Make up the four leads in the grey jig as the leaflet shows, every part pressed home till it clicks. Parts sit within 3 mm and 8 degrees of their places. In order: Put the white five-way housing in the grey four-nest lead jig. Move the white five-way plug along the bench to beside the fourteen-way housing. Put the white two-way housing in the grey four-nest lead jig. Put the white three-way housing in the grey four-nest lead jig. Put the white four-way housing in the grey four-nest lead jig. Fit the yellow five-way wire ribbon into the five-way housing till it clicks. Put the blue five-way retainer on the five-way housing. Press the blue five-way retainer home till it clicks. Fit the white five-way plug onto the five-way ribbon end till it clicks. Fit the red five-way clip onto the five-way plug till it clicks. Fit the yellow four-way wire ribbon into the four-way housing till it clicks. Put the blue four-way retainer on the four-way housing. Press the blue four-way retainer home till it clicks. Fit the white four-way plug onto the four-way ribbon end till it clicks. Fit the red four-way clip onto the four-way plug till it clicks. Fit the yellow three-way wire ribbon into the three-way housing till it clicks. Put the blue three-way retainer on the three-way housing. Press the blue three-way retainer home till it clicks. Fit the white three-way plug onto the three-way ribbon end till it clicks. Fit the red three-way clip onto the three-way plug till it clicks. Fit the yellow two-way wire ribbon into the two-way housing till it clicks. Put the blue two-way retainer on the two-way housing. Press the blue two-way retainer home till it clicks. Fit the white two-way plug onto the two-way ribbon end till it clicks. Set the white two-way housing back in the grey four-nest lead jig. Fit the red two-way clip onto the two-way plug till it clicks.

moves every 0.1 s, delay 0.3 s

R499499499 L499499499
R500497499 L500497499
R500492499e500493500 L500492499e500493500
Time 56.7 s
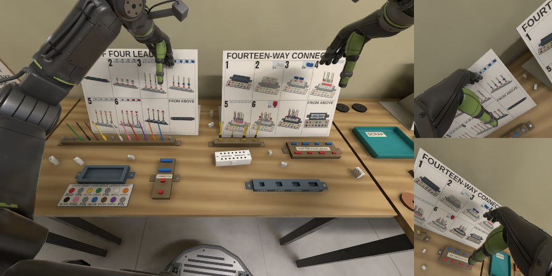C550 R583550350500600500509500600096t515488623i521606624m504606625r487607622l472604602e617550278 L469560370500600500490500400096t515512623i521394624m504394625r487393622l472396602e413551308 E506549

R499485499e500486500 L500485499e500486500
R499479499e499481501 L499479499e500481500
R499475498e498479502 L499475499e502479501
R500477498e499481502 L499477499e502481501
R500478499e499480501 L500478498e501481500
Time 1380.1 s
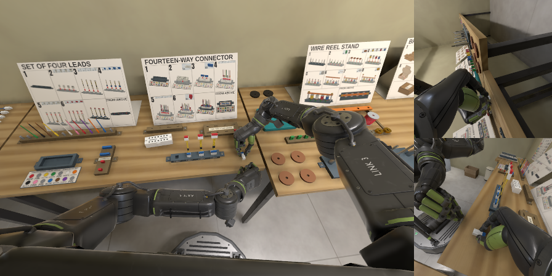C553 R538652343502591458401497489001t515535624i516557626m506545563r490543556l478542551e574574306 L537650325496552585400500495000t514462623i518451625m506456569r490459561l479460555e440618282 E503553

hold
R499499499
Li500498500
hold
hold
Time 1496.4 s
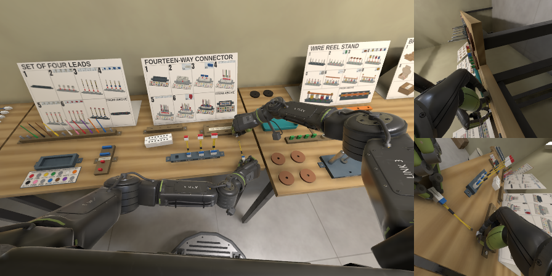C553 R534652369489596526401492487000t515536624i516556625m506544567r490542559l478541554e587571302 L539653335496548588400503494001t516465625i516442626m507455563r490457556l478458551e442614288 E503553

hold
Li501508497
Lt501489497i502511496
Lt501487496i502512495
Lt502484495i503515494
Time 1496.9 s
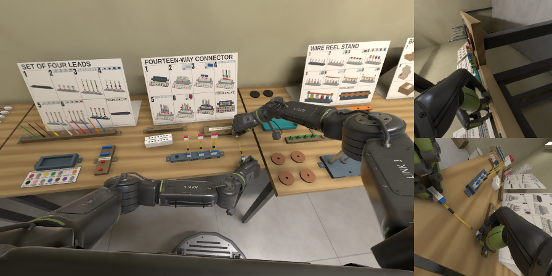C553 R534652370489596526401492487000t515536624i516556625m506544567r490542559l478541554e587571302 L539653335496548588400503494002t516466624i516443626m507455563r490457556l478458551e442614288 E503553

R499500499500503500500 L499499501
R499500499500505500500 L499499503t502483494i503516494
R499500499500504500500 L498499505
L498499505
L498499504t502484495
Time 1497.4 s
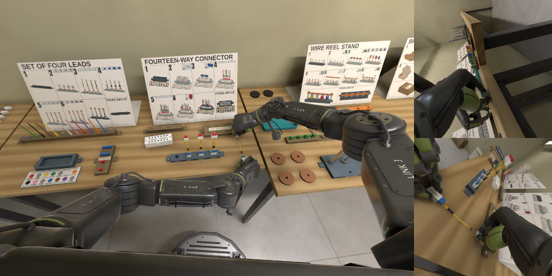C553 R534652370490596526401492490000t515536624i516556624m506544567r490542559l478541554e588571302 L539653335496548588400503494001t516465624i517443625m507455563r490457556l478458551e442614288 E503553

L498499504
L498499505
L499499504t502486495i501515494
L499499502
Lt502487496i501514495
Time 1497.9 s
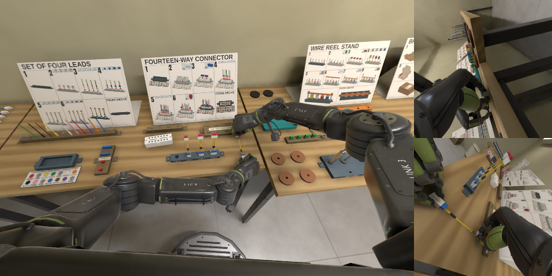C553 R534652370490596526401492492000t515536624i516556624m506544567r490542559l478541554e588570302 L539653338496548588400503494001t516465624i517443626m507455563r490457556l478458551e442614289 E503553

Li502513496
hold
Li502513495
Lt501489496i502512495
Lt501491497i502510496
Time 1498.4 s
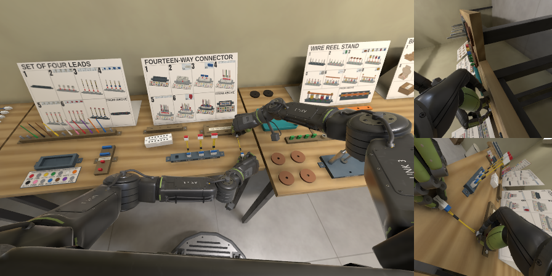C553 R534652369490596526401492492000t515536624i516556624m506544567r490542559l478541554e588570302 L538653339496548588400503494001t516465624i516442626m507455563r490457556l478458551e442613289 E503553

hold
Rt502505499i500496499m500500499 Lt501486495i502513495
L500499500t502484494i503515494
Lt502484494i503516494
Lt502483494
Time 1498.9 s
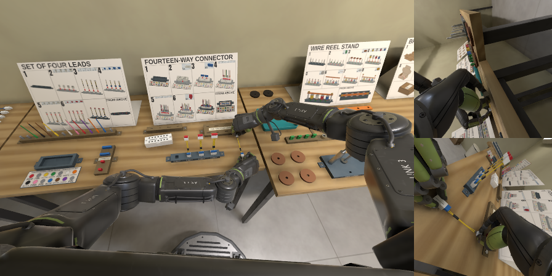C553 R534652369490596526401492492000t515536624i516556624m506544567r490542559l478541554e588570302 L538653339496548588400503494002t516465624i516443625m507455563r490457556l478458551e442613289 E503553

L500499499i502518493
Rm500500499l500500499
Rr499500499
Rt502504499i500497499
Lt502484494i501516493
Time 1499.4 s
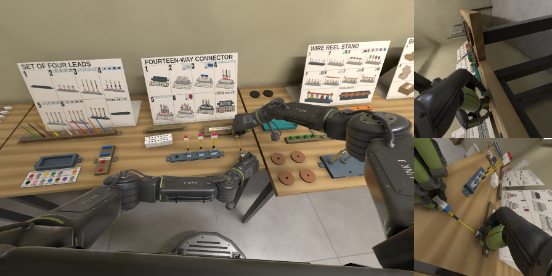C553 R534652370490596526401492492000t515536624i516556625m506544566r490542559l478541554e589570302 L539653339496548588400503494001t516465624i517443626m507455563r490457556l478458551e443613289 E503553

Rt502503499i500498500
Rm500500501r500500501l501500501
Rt501503499
Rt501502499i500498499 L498499500t502482494i503518493
Rt500501500i500499499m500500502r500500501l500499501 L496499500
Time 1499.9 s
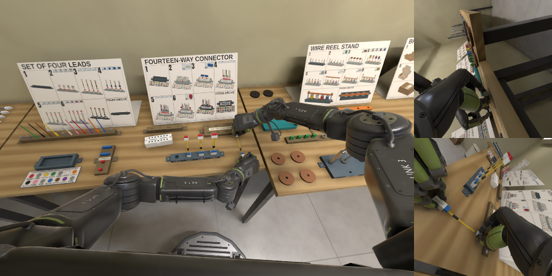C553 R534652370490596526401492492000t516536624i516556625m507544566r490542558l478541553e589570302 L539653339496548588400503494001t516465624i516443625m507455563r490457556l478458551e443613289 E503553

Rt500501500m500500503r500499502l500499502
Rt500503499i500497499
Rt501506498i501495498m500500499r501500500l501500500 L499498501
Rr500501498l501501498 Lt502484495i503516494
Rm500500498 L499499502t502485495
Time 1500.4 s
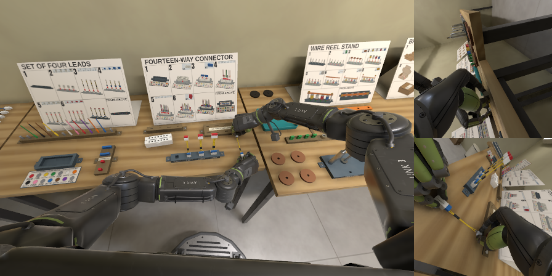C553 R534652369490596526401492492000t515535624i516557625m507544569r490541561l478540555e589570302 L538653339496548588400503494000t516464624i516443625m507455563r490457556l478458551e442613289 E503553

Li503515494
Rl500500501 Lt501486495
Rm500500501r500500501 Lt501487496i502514495
hold
Rr500499501
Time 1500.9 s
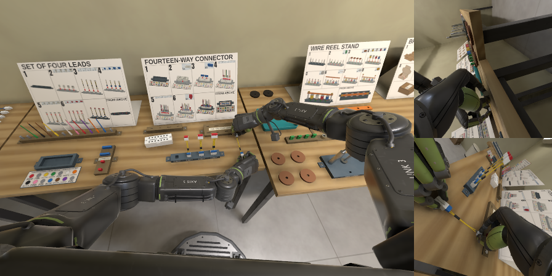C553 R534652370490596526401492492000t515537623i516556624m507544567r490542559l479541554e588570302 L538653340496548588400503494001t517465624i517443625m507455563r490457556l478458551e442613290 E503553

hold
hold
L499499500
L499499499t501488496i502513495
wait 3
L500499499
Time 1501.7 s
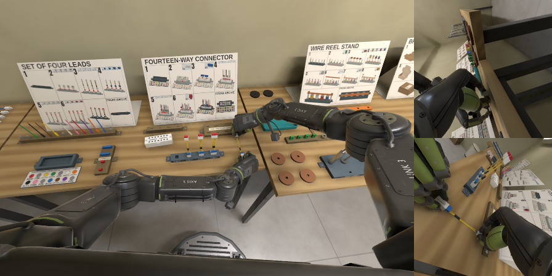C553 R534652370490596526401492492000t515537623i516556624m507544568r490541561l478540555e588570302 L538653340496548588400503494001t517465624i517442626m507455563r490457556l478458551e442613290 E503553

Lt501487495i502514495
hold
hold
Lt501485495i502516494
Lt501483494i502517493
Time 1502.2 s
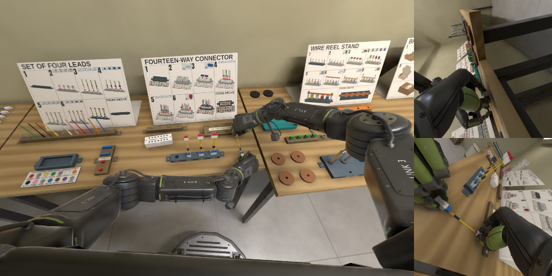C553 R534652370490596526401492492000t515537623i516556624m507544568r490541561l478540555e588570302 L538653340496548588400503494001t517465624i517442625m507455563r490457556l478458551e442613289 E503553

Li501518493
Li501518493
Lt502483494
hold
L499499500t502484495i503516494
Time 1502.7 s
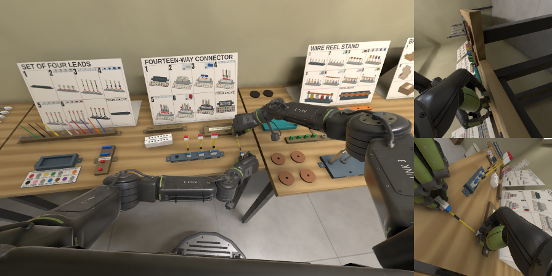C553 R534652370490596526401492492000t515537623i516556624m507544568r490541561l478540555e588570302 L538653340496548588400503494001t516465624i516443625m507455563r490457556l478458551e442613289 E503553

L499499501
L499499502
Lt501486495i502515494
Li502514495
Lt501487496
Li502513495
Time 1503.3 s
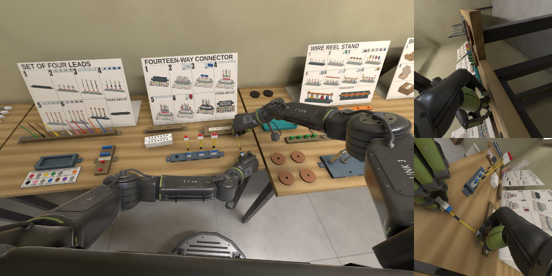C553 R534652370490596526401492492000t515537623i516556624m507544568r490541561l478540555e589570302 L538653340497548588400503494001t516465624i516443626m507455563r490457556l478458551e442613290 E503553

hold
Lt501488496
hold
Lt501486495
hold
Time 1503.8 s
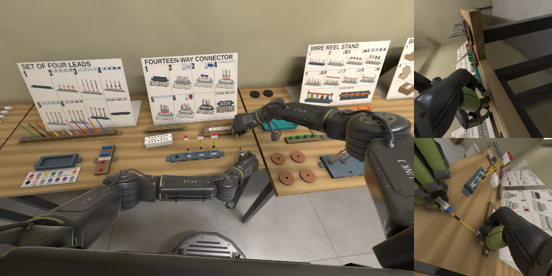C553 R534652370490596526401492492000t515537623i516556624m507544568r490541561l478540555e588570302 L538653340497548588400503494001t516465624i516443625m507455563r490457556l478458551e442613290 E503553

L499499499i502514495
Lt502485495i503515494
Li503516494
hold
L499500499t501485495
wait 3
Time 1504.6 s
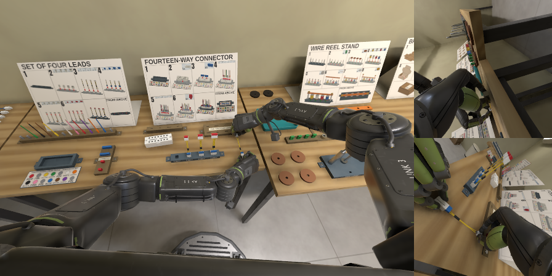C553 R534652370490596526401492492000t515537623i516556624m507544568r490541561l478540555e588570302 L538653340496548588400503494001t516465624i517443625m507455563r490457556l478458551e442613289 E503553

hold
L500499499
hold
hold
L499499499
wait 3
L499498499
L499498500
hold
L499499502
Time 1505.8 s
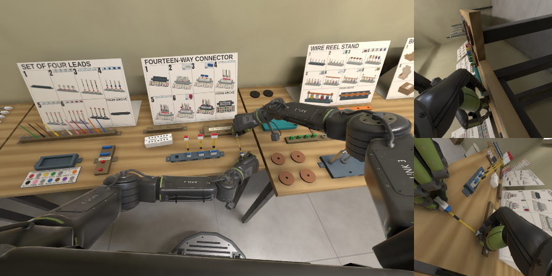C553 R534652370490596526401492492000t515537623i516556624m507544568r490541561l478540555e588570302 L539653340496548588400503494001t516465624i517443625m507455563r490457556l478458551e442613289 E503553

L499499502
hold
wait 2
L499499500
L499499498
hold
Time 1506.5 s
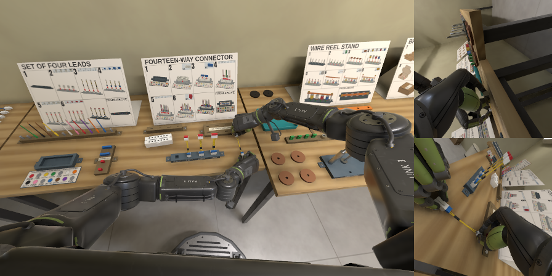C553 R534652370490596526401492492000t515537623i516556624m507544568r490541561l478540555e588570302 L539653340497548588400503494001t516465624i517443625m507455563r490457556l478458551e442613290 E503553

hold
L499498499
hold
hold
hold
hold
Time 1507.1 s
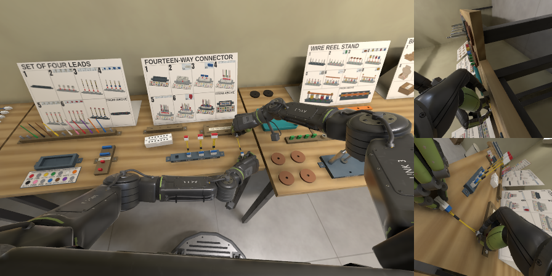C553 R534652370490596526401492492000t515537623i516556624m507544568r490541561l478540555e588570302 L538652340496548588400503494001t516465624i517443625m507455563r490457556l478458551e442613289 E503553

L499498500
L499497500
hold
L499498499
hold
Rt502505499i500496500
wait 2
